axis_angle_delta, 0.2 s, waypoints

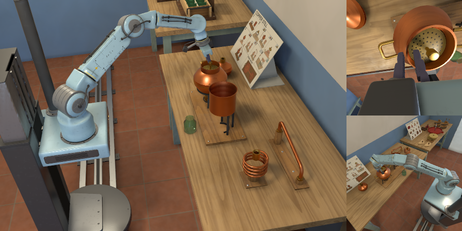R 708 284 212, 26 -4 -97, 3 -100 5, 18. Base. Camera 336 -1336 1176, 9 78 -62, 99 -15 -6

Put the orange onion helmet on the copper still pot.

position: 0.0 0.0 2.3; rotation: 0.52 0.66 -0.55 0.1
